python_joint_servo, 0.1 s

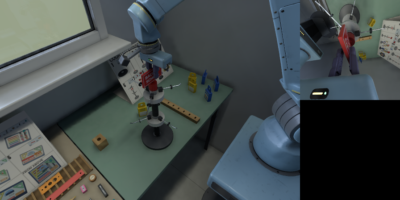R joints -43 22 -36 108 -3 65 73, 494 118 386, 0 0 -100, 100 1 0, 17. Torso joints 575. Base. Camera 126 475 738, 54 -49 -69, -73 -68 -8
arm.servo_j([-0.750, 0.379, -0.621, 1.880, -0.046, 1.126, 1.269])
arm.gripper.move(0.017)
torso.move(0.575)
base.move(0.000, 0.000, 0.000)

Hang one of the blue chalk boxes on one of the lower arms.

arm.servo_j([-0.745, 0.386, -0.619, 1.869, -0.044, 1.131, 1.264])
